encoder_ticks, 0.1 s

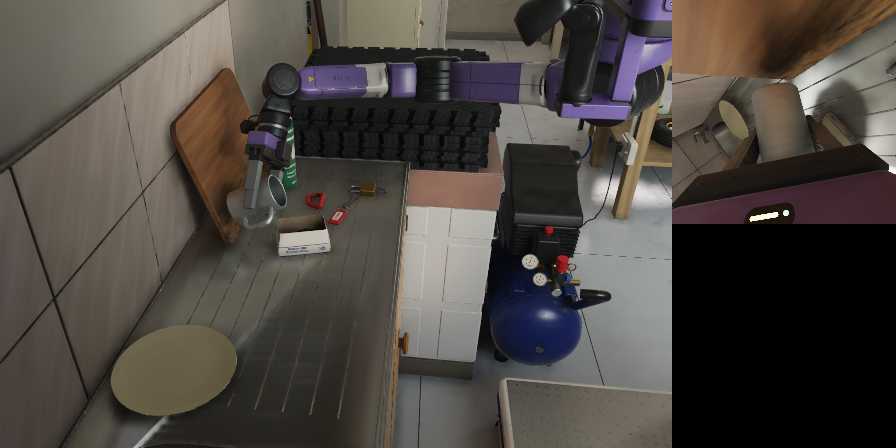R joints 40 79 -80 66 -70 74 -141, 972 49 911, 8 63 -77, -28 -73 -62, 70. Torso joints 348. Camera 651 1093 1550, 13 -83 -54, -99 -14 -2
2503,2948,1135,2795,1250,2891,439,70,348

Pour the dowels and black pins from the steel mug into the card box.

2560,2917,1125,2902,1190,2798,438,60,348
